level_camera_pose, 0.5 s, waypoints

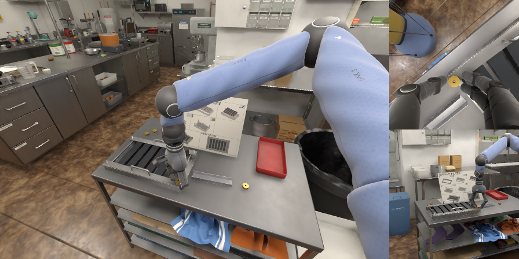R -68 572 443, 0 100 0, -48 0 88, 30, tips 0 -27 176, 15 26 178, -15 26 178. Head -9 35. Camera 635, 0 58 81, 100 0 0
R483643361500600500452500588030t500500500i500500500m500500500 E500500

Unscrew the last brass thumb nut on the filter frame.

R483643360500600499450501587018t500502500i500492500m500491500
